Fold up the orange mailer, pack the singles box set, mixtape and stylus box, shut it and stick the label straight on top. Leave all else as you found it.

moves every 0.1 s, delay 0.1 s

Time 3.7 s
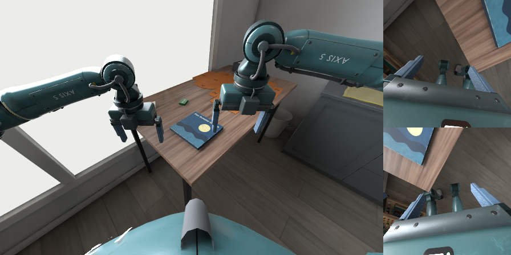C541 R530566323500600499600500496110e599521297 L458579328499600501600501497110e391540298

hold
R500498500 L500498500
R500492500e500492500 L500492500e500492500
R500483500e500483500 L500483500e500483500
R500477500e500478500 L500477500e500478500
R500474500e499477500 L500474500e501477501
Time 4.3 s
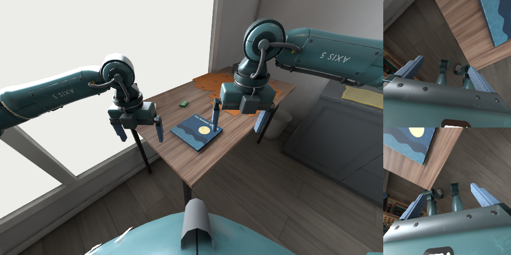C541 R530565323500600499600500496110e599522297 L458579328499600501600501497110e391541298

R500476500e500478500 L500476500e501478501
R500479500e500479500 L500479500e500479500
R500480500e500480500 L500481500e500479500
R500481500e500480500 L500481500e500480500
R500481500e500480500 L500480500e500481500
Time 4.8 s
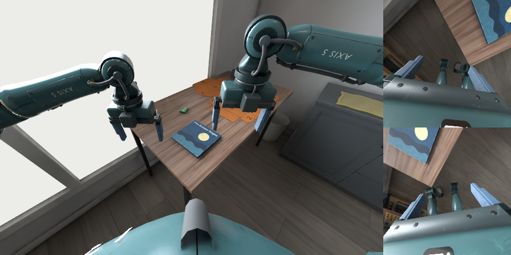C541 R530564323500600499600500496110e598521297 L458578328499600501600501497110e391540298

R500483500e500481500 L500482500e500481500
R500488500e501484500 L500488500e500484500
hold
hold
R500500500
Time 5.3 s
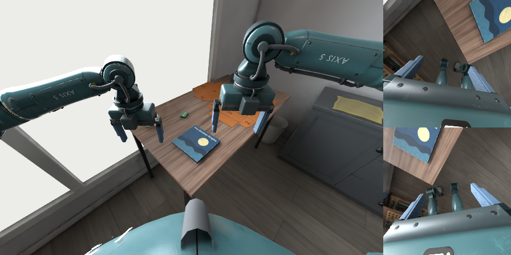C541 R530566323500600499600500496110e599521297 L458579328499600501600501497110e391540298

hold
hold
hold
B500499500
B501498501
B501496502
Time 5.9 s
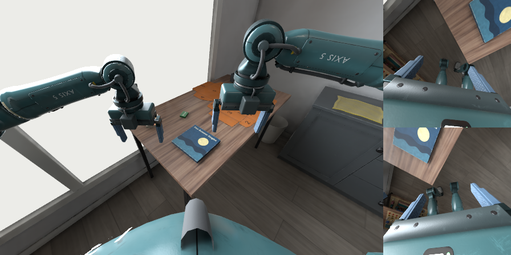C541 R530566322500600499600500496110e599521297 L458579328500600501600500497110e391540298

B501494503
B502493503
B503492504
B503490505
B503488505
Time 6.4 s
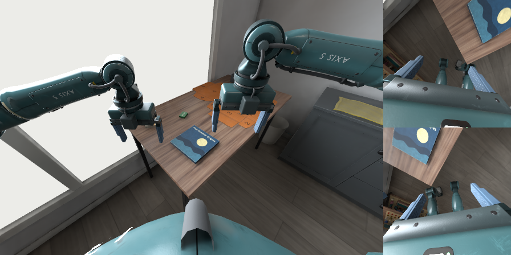C541 R530566322500600499600500496110e598521296 L458579328500600501600500497110e390540298

B503487506
B504486507
B504484507
B504483508
B505482509
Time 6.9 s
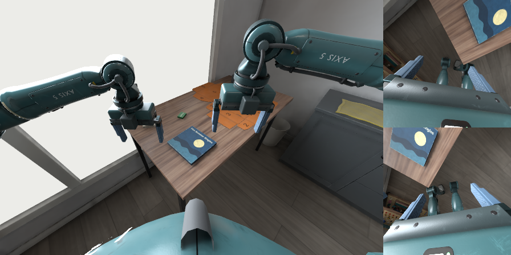C541 R530566322500600499600500496110e598521296 L458579328500600501600500497110e390540298

B506480509
B506479510
B506478511
B506476511
B507475511
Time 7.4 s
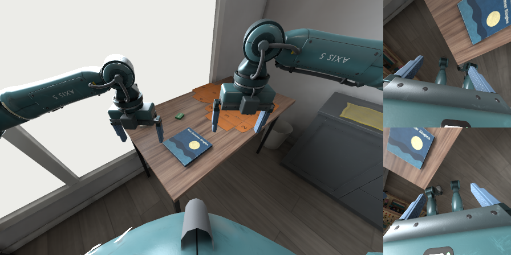C541 R530566323500600499600500496110e598521296 L458579328500600501600500497110e390540298

B507474512
B507473513
B508471514
B509470514
B509469514
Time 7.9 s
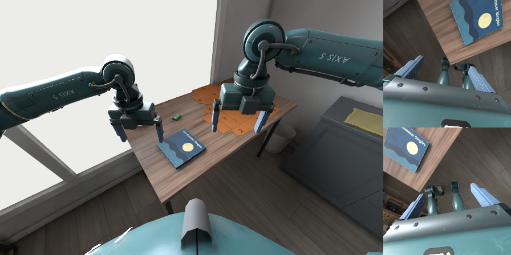C541 R530566323500600499600500496110e597521296 L458579328500600501600500497110e389540298

B508469514
B508468515
B509467516
B510466516
B510465516
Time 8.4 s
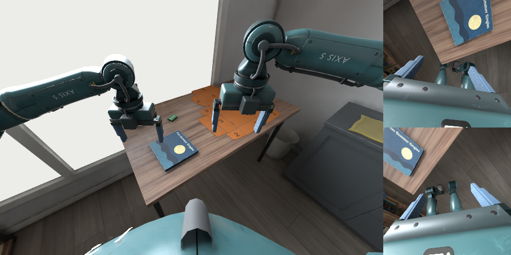C541 R530566323500600499600500496110e599521297 L458579328500600501600500497110e391540298

B510464517
B510464517
B511463517
B511462517
B511461518
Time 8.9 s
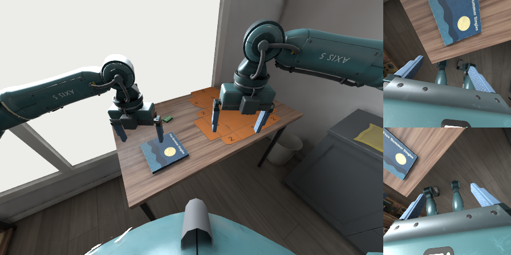C541 R530566322500600499600500496110e597521296 L458579328500600501600500497110e389540298

B511461519
B511461519
B511461518
B511461518
B511460519
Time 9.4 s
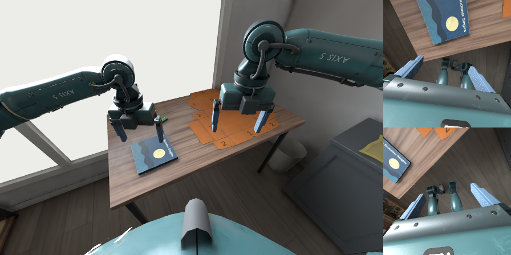C541 R530566322500600499600500496110e597521296 L458579328500600501600500497110e389540298

B511460519
B511459519
B512459519
B512460519
B511460519
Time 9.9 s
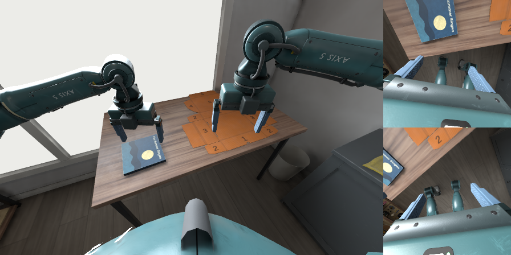C541 R529566322500600499600500496110e597521296 L458579328499600501600501497110e389540298

B511460519
B511460519
B511460519
B511460518
B511460518
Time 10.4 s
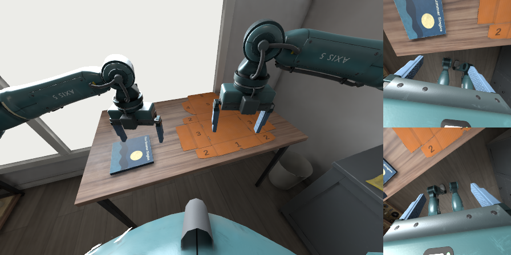C541 R530566322500600499600500496110e597521296 L458579328500600501600500497110e389540298

B511461518
B511461519
B511462518
B511463518
B510464517
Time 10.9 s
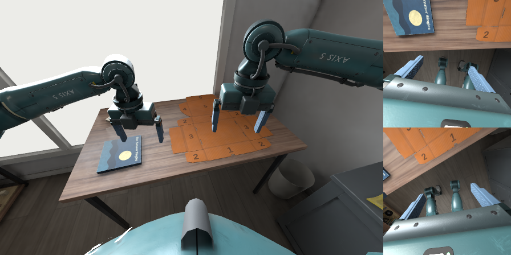C541 R530566322500600499600500496110e599521297 L458579328500600501600500497110e391540298

B510464517
B510465516
B510465516
B509466516
B509467516
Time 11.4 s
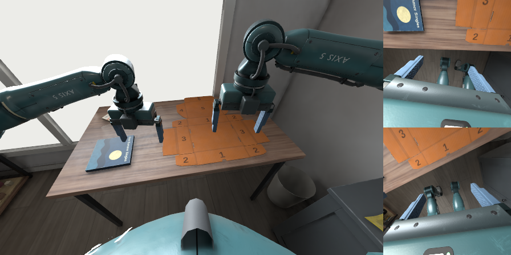C541 R530566322500600499600500496110e597521296 L458579328500600501600500497110e389540298

B509468515
B509468514
B508469514
B508471514
B508472513
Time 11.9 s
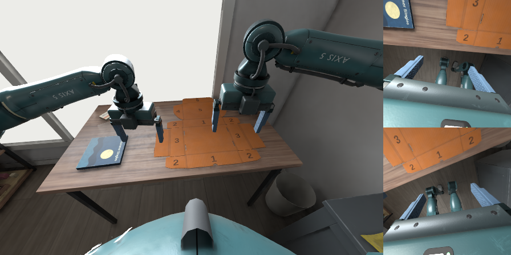C541 R529566322500600499600500496110e597521296 L458579328499600501600501497110e389540298

B507473513
B507474512
B507475512
B506477511
B506478510
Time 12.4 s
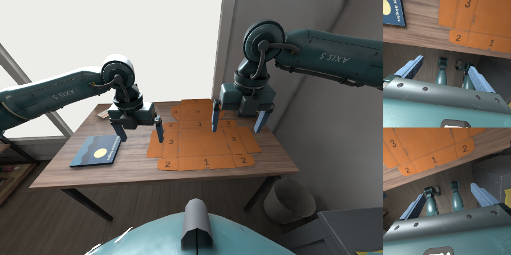C541 R530566322500600499600500496110e598521296 L458579328499600501600501497110e390540298

B506479509
B506480509
B505482509
B504483508
B504484508
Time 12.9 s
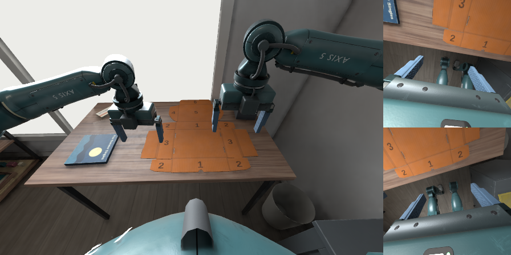C541 R530566322500600499600500496110e598521296 L458579328499600501600501497110e390540298

B504486507
B504488506
B503489505
B502490504
B502492504
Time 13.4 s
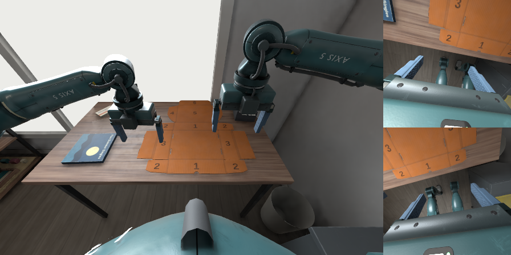C541 R530566322500600499600500496110e599521297 L458579328500600501600500497110e391540298

B502493503
B501495502
B501496502
hold
hold
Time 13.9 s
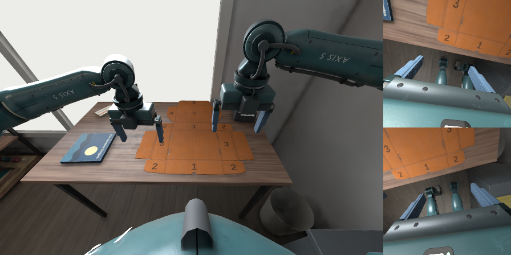C541 R530566323500600499600500496110e598521297 L458579328499600501600501497110e391540298

hold
hold
hold
L502502501499498499500
L504504502499496496500
L507506503498494494500
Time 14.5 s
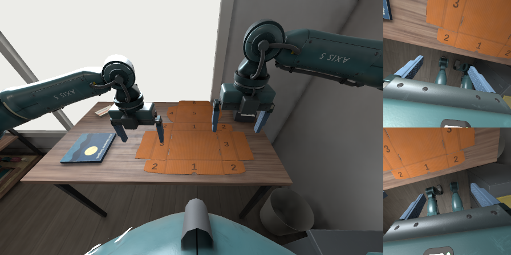C541 R530566322500600499600500496110e599521297 L459580328501600500600499499110e391540298

L509508505497492493500
L511510507496489491500
L513512508496486489500
L515513510495484487500
L517514513494481485500e497511496
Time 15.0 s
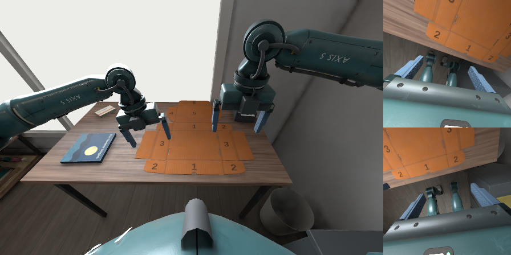C541 R530566322500600499600500496110e599521297 L465585332519598495596483520110e390545298

L518514516493479484500e498512496
L518514518492476483500e498515495
L519513521491474482500e498515495
L520511524489472481500e500516496
L520508527489471480500e501516496
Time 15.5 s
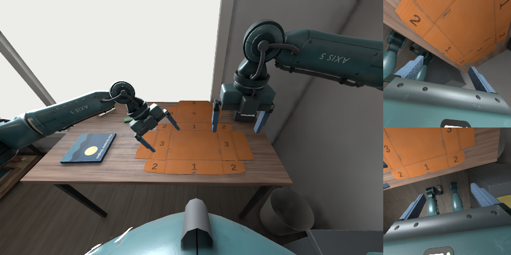C541 R530566322500600499600500496110e599520297 L475592342551586496568462562110e390552296

L521505530488469478500e501515496
L522501532486468476500e503516497
L522496534485468475500e505515499
L522491536484468474500e507513501
L521487537482468472500e509513502
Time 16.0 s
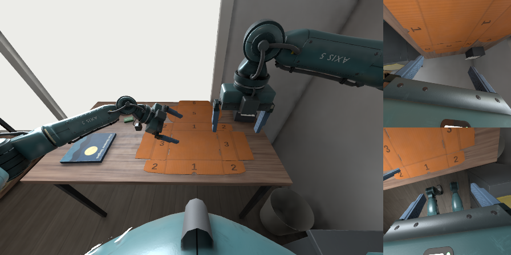C541 R530566322500600499600500496110e599520297 L487593359581557517502469595110e391561294

L519483538481468469500e510513502
L515480540479468467500e512512504
L510480541478469465500e514512505
L504482540478470463500
L497486539477470462500
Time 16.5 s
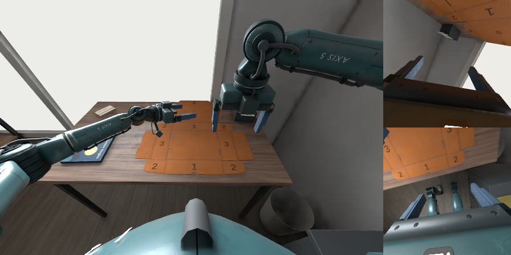C541 R530566322500600499600500496110e599521297 L495584381583519552445525580110e398568296

L489492538477470461500
L482498536478470460500e516511504
L475504533478469459500e517509505
L469507529479469458500e517508504
L463515526479468457500e518508504
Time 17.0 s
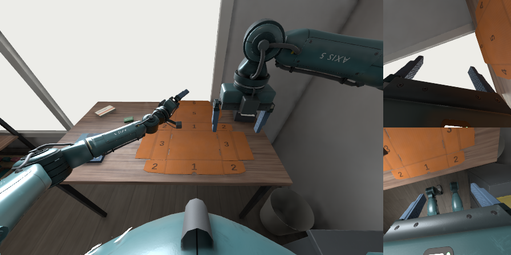C541 R530565322500600499600500496110e599521297 L485582401548499588461590522110e406574298

L457520522479466456500e518507505
L454524516479464455500e517504506
L455525510480464456500e516499508
L461524504481466459500e515495509
L470522499482470463500e512493509
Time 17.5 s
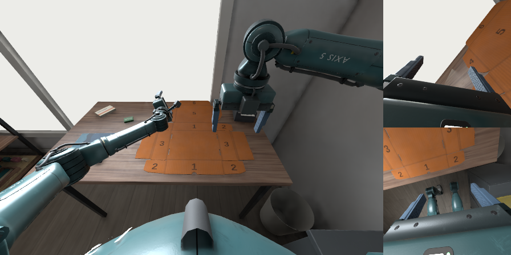C541 R530566322500600499600500496110e599521297 L462594410491522597543589484110e415577301

L479519495483474468500e510491509
L485516492483477472500e508490508
L488514489484480475500e505490507
L489514487483482478500e503491505
L491513485483485481500e501492504
